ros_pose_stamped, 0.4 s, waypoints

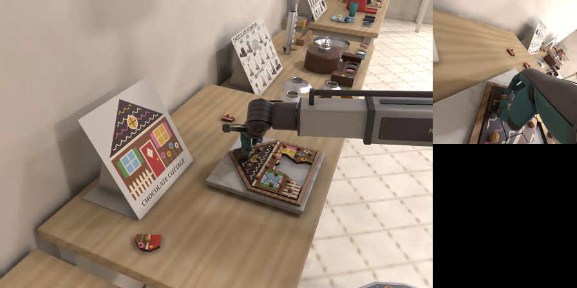R 657 268 39, 0 1 -100, 73 -68 0, 0, tips 18 36 104, 19 58 104, 7 32 70, -8 28 65, -17 31 57. Base. Camera 29 1027 721, 59 -59 -55, -69 -72 4
pose: {position: {x: 0.6572, y: 0.2676, z: 0.0386}, orientation: {x: -0.918, y: -0.397, z: -0.002, w: 0.003}}
gripper: {position: 0.0000}
thumb: {thumb_x: 0.0180, thumb_y: 0.0360, thumb_z: 0.1040}
index: {index_x: 0.0193, index_y: 0.0583, index_z: 0.1038}
middle: {middle_x: 0.0067, middle_y: 0.0319, middle_z: 0.0699}
ring: {ring_x: -0.0077, ring_y: 0.0281, ring_z: 0.0647}
little: {little_x: -0.0169, little_y: 0.0309, little_z: 0.0568}
base: {forward: 0.0000, left: 0.0000, turn_left: 0.000}

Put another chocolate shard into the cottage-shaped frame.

pose: {position: {x: 0.6567, y: 0.2670, z: 0.0305}, orientation: {x: -0.918, y: -0.397, z: -0.002, w: 0.002}}
gripper: {position: 0.0005}
thumb: {thumb_x: 0.0181, thumb_y: 0.0399, thumb_z: 0.1011}
index: {index_x: 0.0203, index_y: 0.0523, index_z: 0.1005}
middle: {middle_x: 0.0067, middle_y: 0.0319, middle_z: 0.0697}
ring: {ring_x: -0.0079, ring_y: 0.0280, ring_z: 0.0643}
little: {little_x: -0.0162, little_y: 0.0306, little_z: 0.0575}
base: {forward: -0.0001, left: 0.0000, turn_left: 0.000}
